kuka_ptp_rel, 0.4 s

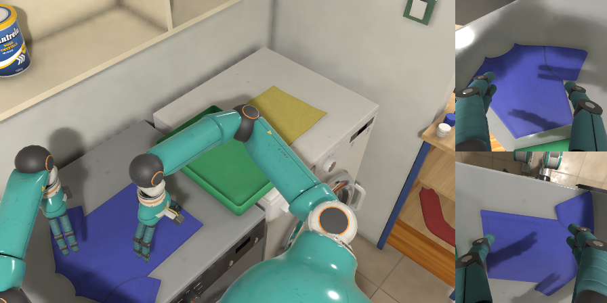R joints 131 44 -66 106 108 -99 -8, 411 7 101, 0 0 -100, -22 98 0, 119, tips 0 -69 146, 12 68 147, -12 68 147. L joints 127 57 -71 77 -79 104 27, 589 158 114, 0 0 -100, 92 -40 0, 116, tips 0 66 148, 12 -67 149, -12 -67 149. Torso joints 336. Base. Camera -121 309 1003, 48 -49 -72, -72 -69 -1

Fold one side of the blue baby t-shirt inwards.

R: PTP_REL {A1 -2.80, A2 2.27, A3 1.14, A4 -4.48, A5 -2.34, A6 -2.34, A7 -18.90}
R: GRIP(107.9)
R: SET_thumb({thumb_x 0.0, thumb_y 6.2, thumb_z 0.7})
R: SET_index({index_x 0.0, index_y -5.9, index_z 0.3})
R: SET_middle({middle_x 0.0, middle_y -5.9, middle_z 0.3})
L: PTP_REL {A1 -0.38, A2 -2.51, A3 -0.67, A4 -4.60, A5 -1.41, A6 -0.74, A7 -2.56}
L: GRIP(110.7)
L: SET_thumb({thumb_x 0.0, thumb_y -7.4, thumb_z 0.3})
L: SET_index({index_x 0.0, index_y 6.2, index_z 0.4})
L: SET_middle({middle_x 0.0, middle_y 6.2, middle_z 0.4})
